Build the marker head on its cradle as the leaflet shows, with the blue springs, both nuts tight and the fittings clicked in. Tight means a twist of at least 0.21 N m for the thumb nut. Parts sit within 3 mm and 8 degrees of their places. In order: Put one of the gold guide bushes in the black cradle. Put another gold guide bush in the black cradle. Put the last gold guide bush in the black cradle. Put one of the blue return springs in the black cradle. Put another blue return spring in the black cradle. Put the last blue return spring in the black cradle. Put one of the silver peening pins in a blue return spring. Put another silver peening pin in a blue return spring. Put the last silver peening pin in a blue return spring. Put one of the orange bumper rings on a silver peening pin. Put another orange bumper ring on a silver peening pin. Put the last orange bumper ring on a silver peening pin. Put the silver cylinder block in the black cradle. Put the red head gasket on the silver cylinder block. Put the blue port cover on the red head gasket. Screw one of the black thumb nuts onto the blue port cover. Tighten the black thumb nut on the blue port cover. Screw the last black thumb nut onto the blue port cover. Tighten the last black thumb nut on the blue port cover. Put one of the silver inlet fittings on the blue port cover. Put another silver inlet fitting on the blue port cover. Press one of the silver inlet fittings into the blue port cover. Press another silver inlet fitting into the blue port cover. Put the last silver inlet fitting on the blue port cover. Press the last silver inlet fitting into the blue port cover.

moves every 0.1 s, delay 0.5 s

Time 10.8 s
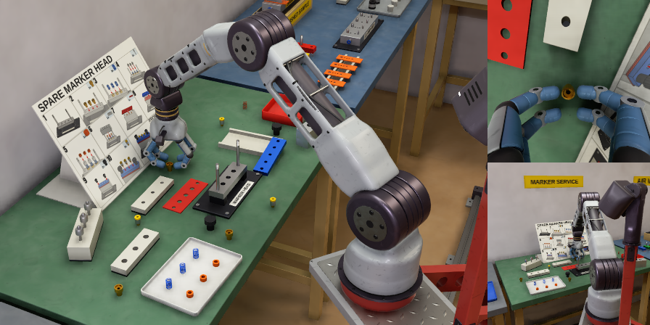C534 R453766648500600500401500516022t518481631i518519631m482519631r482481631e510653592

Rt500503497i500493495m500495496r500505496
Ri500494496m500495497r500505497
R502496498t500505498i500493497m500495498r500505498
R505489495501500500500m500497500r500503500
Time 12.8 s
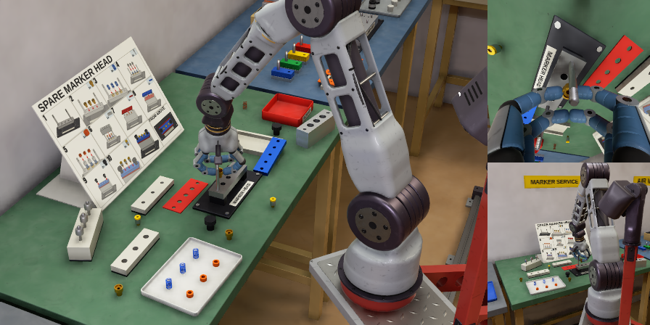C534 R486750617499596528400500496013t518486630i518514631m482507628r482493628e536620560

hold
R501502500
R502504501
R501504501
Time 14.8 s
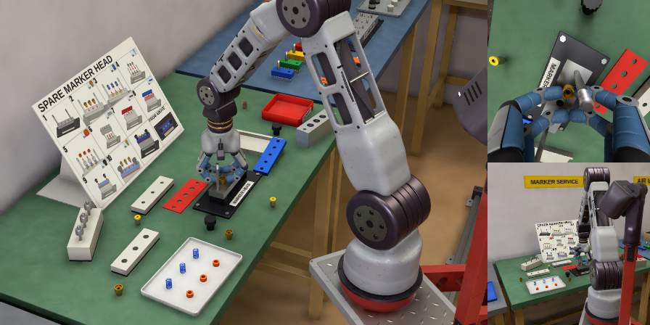C534 R487756616500600500400500496013t518486630i518514631m482507628r482493628e533625570

R500501500500502500500t500502499i500496498
R500501500500503500500t500499500i500499500m500499500r500501500
R500500500500501500500i500501500m500501500r500499500
R500500500500498500500
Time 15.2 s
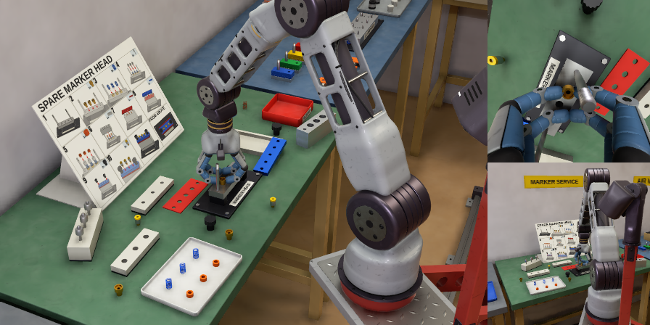C534 R487757617500600500400500496013t518486630i518514631m482507628r482493628e533625571

R499500500500496500500t500500499i500501500m500502500r500498500
R499499500500496500500t500499500i500501500m500502500r500498500
R500490500500499500500t500495500i500505499m500506500r500494500
R501479500500502500500t500494501m500509502r500491502
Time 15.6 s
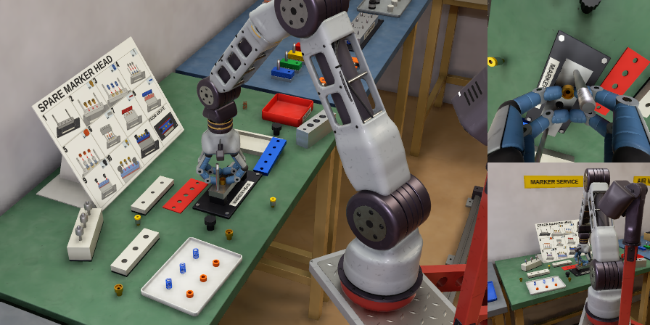C534 R487757617500600500400500498014t518484631i518514631m482507628r482493628e533625571

R501465500t500497500i500503500m500508502r500492502
R500456499500502500500t500501500m500506502r500494502
R502455491500508500500
R504462480500517500500m500502501
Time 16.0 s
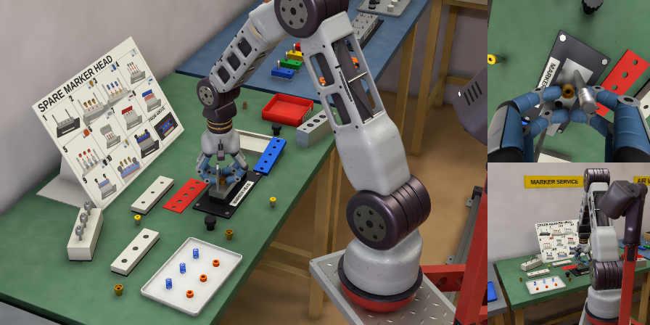C534 R487757617500600500400501493017t518483631i518516631m482509628r482491628e533625570

R507477467500529500500i500499500
R509491458500539500500
R510500452500544499500
R511502451500546499500
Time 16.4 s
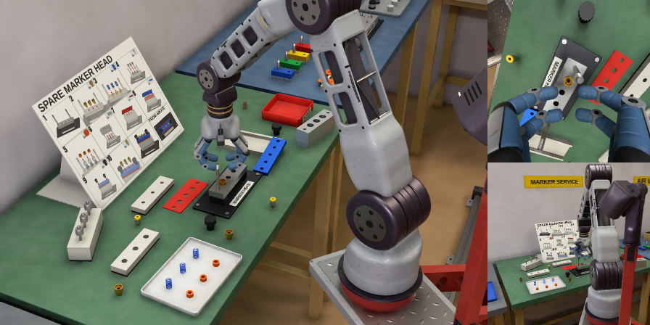C534 R487741616500600501400500497024t518480631i518520631m482518630r482482630e541619562

R510503451500546500500
R511506453500544500500
R509516460500537500500
R507529470499528500500
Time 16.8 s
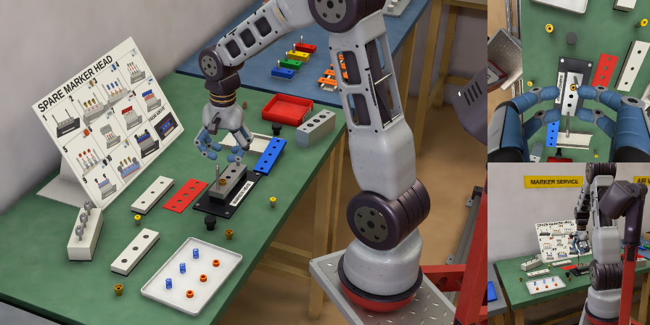C534 R490733602500600501409500541023t518480631i518519631m482519630r482481630e549614551

R503542483499516500500
R501548494
R500542499
R501529500
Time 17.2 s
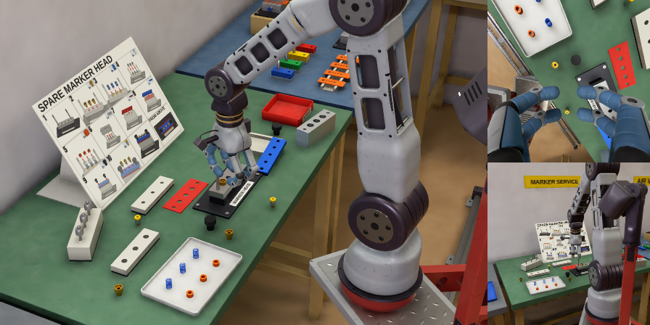C534 R494735582501600501451500587023t518481631i518519631m482519630r482481630e555612542

R500517500
R500509500
R500503500
hold
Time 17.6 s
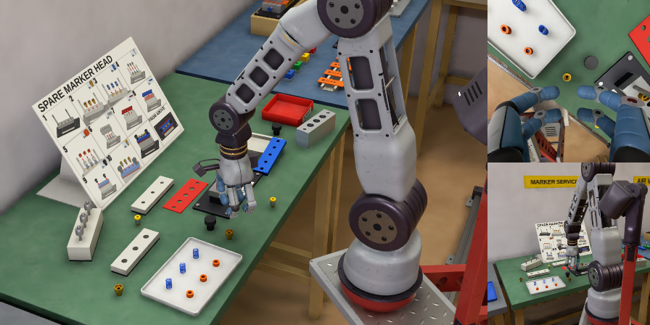C534 R495753576501600500469500595023t518481631i518519631m482519630r482481630e543615548

hold
R501508498500500501500
R501516497
R500518498
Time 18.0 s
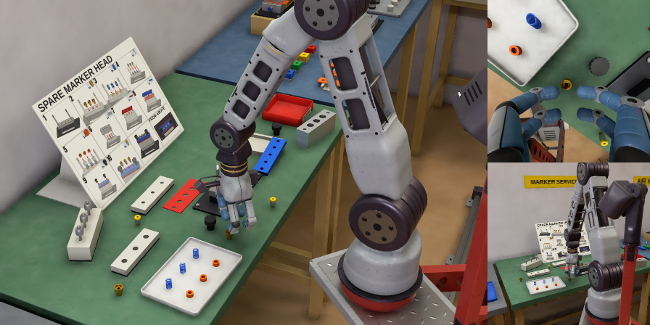C534 R496759575501600500468500595023t518481631i518519631m482519630r482481630e539617550

R500514499
R500509499
hold
R500500500
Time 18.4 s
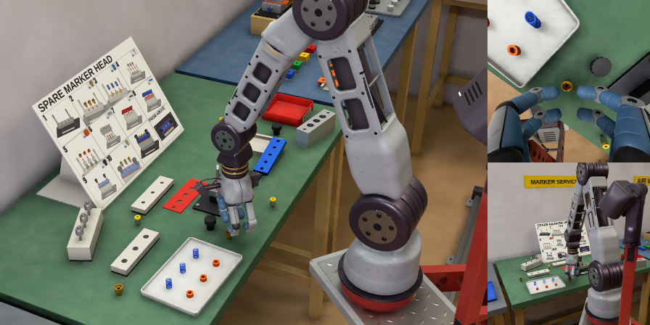C534 R496762575500600500468500595023t518481631i518519631m482519630r482481630e537618552

hold
Rt500502500i500498500m500498500r500501501
Rt500505500i500495500m500495500r500504501
Rt500505500i500495500r500505500
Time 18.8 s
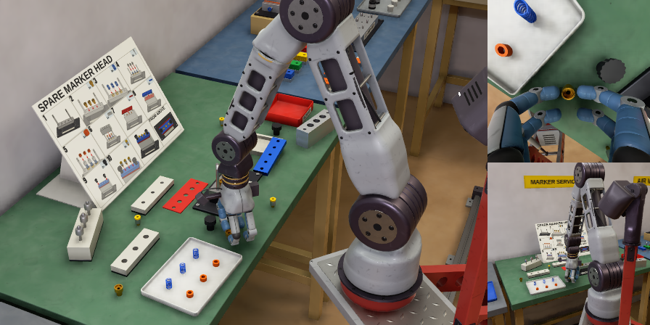C534 R496766575500600500468500595023t518481631i518519631m482519630r482481630e533619554

Rt500504500i500495500m500495500r500505500
Rt500499500i500499500m500498500
Rt500500498i500496497m500498498r500502498
Rt500503497i500493496m500496497r500505497
Rm500495497r500505497
R500499500t500505498i500493497m500495498r500505498
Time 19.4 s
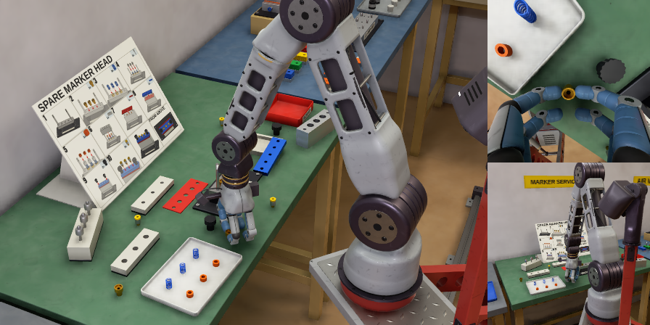C534 R496766575500600500468500595015t518485631i518516631m482515630r482485631e533619554

R500491500t500506498m500496499
R500480500i500493498
R500465500r500502500
R500455500i500492497
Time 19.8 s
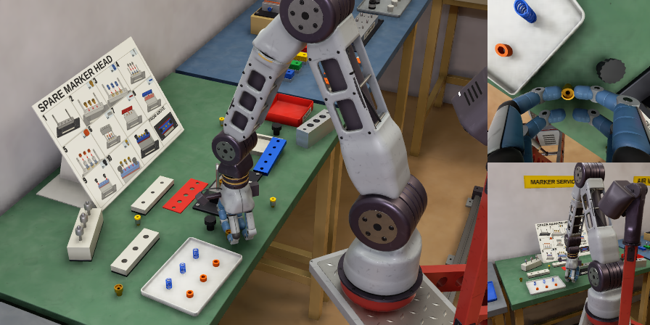C534 R496766575500600500468500595014t518484630i518514630m482511628r482489629e533619554

R500448501
R499448505500498499500
R498457520502489496500
R496471537503479494500
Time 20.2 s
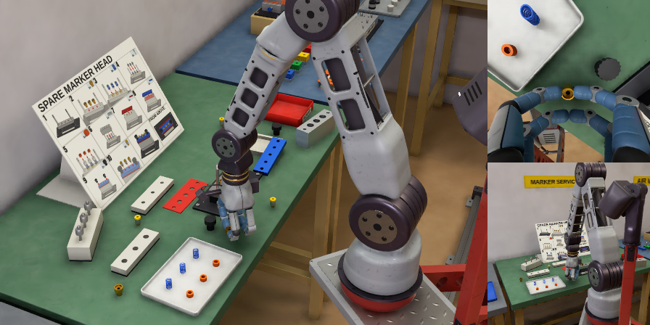C534 R496761575500600500468500595013t518485630i518514630m482507627r482492627e540616550

R495487549504472492500
R495496553505469492500
R494500555507468492500
R495501555508468493500
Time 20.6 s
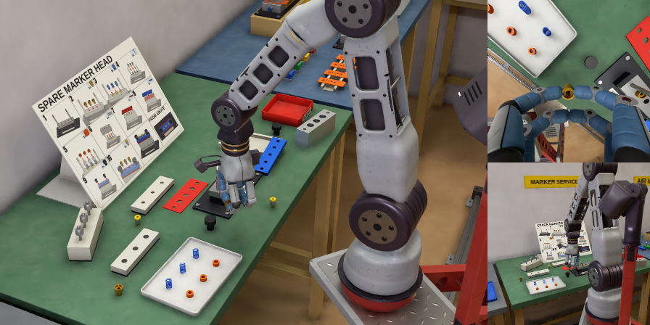C534 R496740576500600500466500594013t518485631i518514631m482507627r482493628e555612542

R495504554509467494500
R495509551510468495500
R496524539507477497500
R498538524504488499500
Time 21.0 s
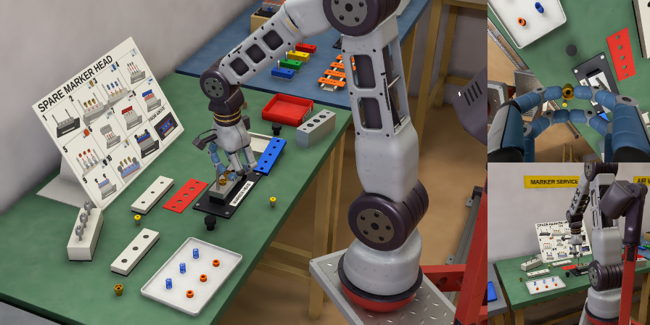C534 R494734596509599508432500573013t518485631i518514631m482507627r482493628e548614549

R499539510502495500500
R500529502
R500518500
R500510500
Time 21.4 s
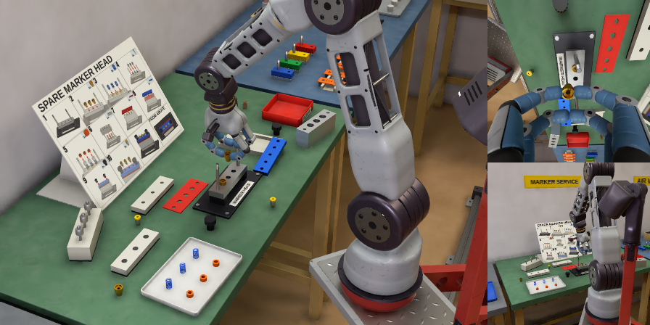C534 R493737618510596525407500536013t518485631i518514631m482507627r482493628e542617557

hold
hold
hold
R499502500
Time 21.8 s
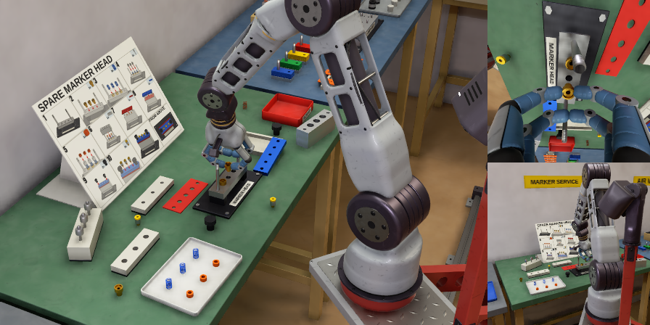C534 R492750622509596527405500530013t518485631i518514631m482507627r482493628e535621563

R499503500
R499504500
R500503500
R500503499
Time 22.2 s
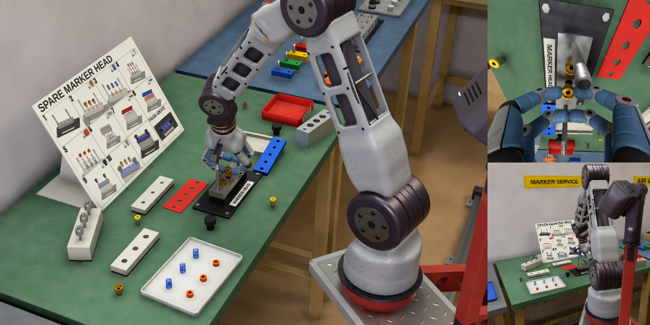C534 R492752622508596527405500530013t518485631i518514631m482507627r482493628e535622564

R500502499
R500501498
R500501498499500500500
R500502500492500502500
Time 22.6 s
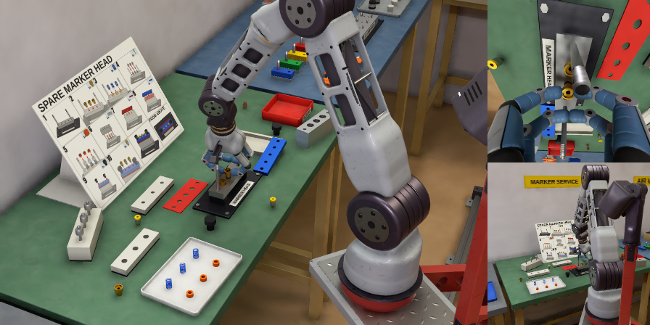C534 R492753622508596527405500530013t518485631i518514631m482507627r482493628e534622564

R501504503485500504500
R502504504481500506500
R501504503482500506500
R500503503488500504500
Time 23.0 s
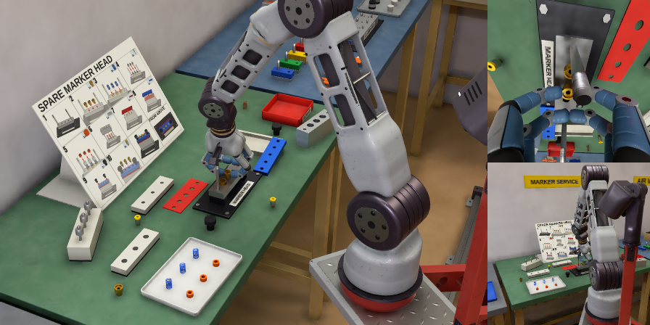C534 R492754622508596527405500530013t518485631i518514631m482507627r482493628e534622564

R499503502
R500503501
R500503501
hold
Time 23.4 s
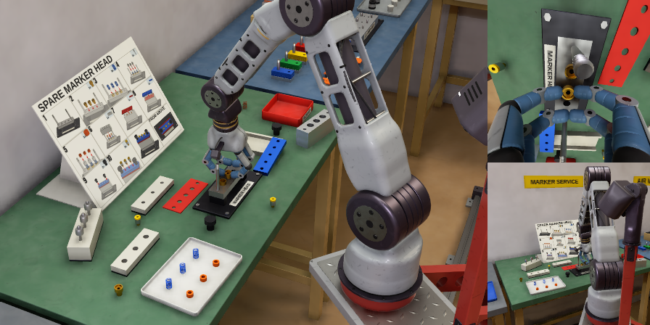C534 R492755622502600507405500530013t518485631i518514631m482507627r482493628e535624571

hold
hold
R500500499500501500500t500502499i500495498
R501500499500503500500t500501500i500499500m500499500r500501500
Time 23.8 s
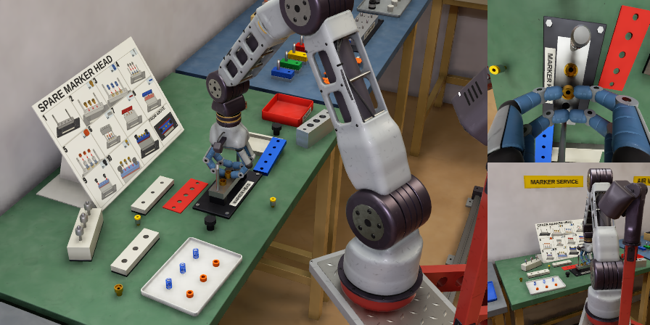C534 R492757623500600500405500530013t518485631i518514631m482507627r482493628e535625574

R500500500500501500500t500499500i500501500m500501500r500499500
R500500501500498500500
R499500500500496500500t500499499i500501499m500502500r500498500
R500498500500496500500t500499499m500502500r500498500
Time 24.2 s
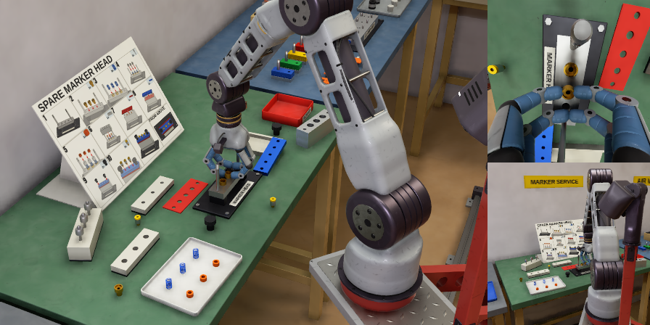C534 R492757623500600500405500530013t518485631i518514631m482507627r482493628e535625574

R500490500500499500500t500495499i500505499m500506500r500494500
R501478500500502500500t500495500i500505500m500508502r500491502
R500462500t500498500i500503500m500508502r500491502
R499449499m500506502r500494502
